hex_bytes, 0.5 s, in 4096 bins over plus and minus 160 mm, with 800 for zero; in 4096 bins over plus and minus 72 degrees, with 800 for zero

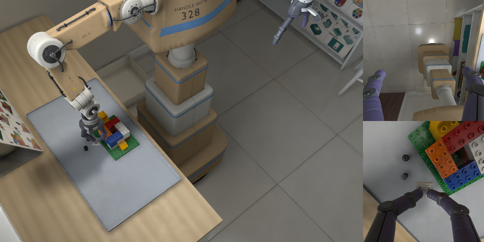R -267 1358 780, 0 100 0, 100 0 7, 6, tips 0 -9 146, 0 13 148. L 428 920 974, 0 100 0, -78 0 -62, 126, tips 0 75 146, 0 -74 147. Base. Camera 1458, 5 84 54, 100 -6 0

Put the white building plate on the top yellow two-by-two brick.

B1285A6E48057FAB44FFF800800800800800800800800800800800800000800800800800800800800800800
